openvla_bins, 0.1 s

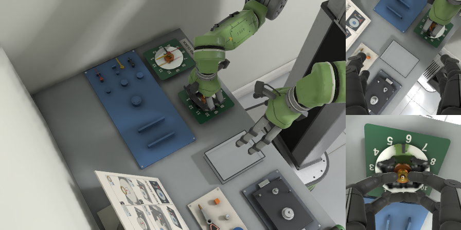R 91 -44 1192, -1 49 87, 68 64 -35, 14, tips 18 -16 130, 18 14 131, -18 6 127, -18 -7 127. L 204 17 957, -40 32 86, 38 -80 47, 126, tips 18 74 147, 18 -74 147, -18 -74 147, -18 74 147. Base. Camera 1054, 1 -49 -87

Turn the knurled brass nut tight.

127 125 129 128 150 166 0 128 128 128 128 128 128 128 128 128 128 128 128 128 128 128 128 128 128 255 128 128 128 128 128 128 128 128 128 128 128 128 128 128 128
